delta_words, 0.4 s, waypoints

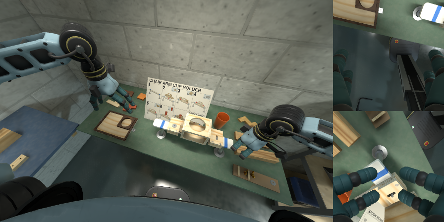R 317 475 175, -3 100 3, -80 0 -61, 26, tips 19 -21 109, 19 21 109, -19 21 109, -19 -20 109. L -202 324 283, 0 100 0, 99 0 -11, 112, tips 19 66 131, 19 -66 131, -19 -66 131, -19 66 131. Base. Camera 697, 0 78 62, 100 0 0

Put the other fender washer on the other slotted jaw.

R right 132 down 49 near 68 tipnear 4 cw 15 tipright 2i500499500m500500500r500501499
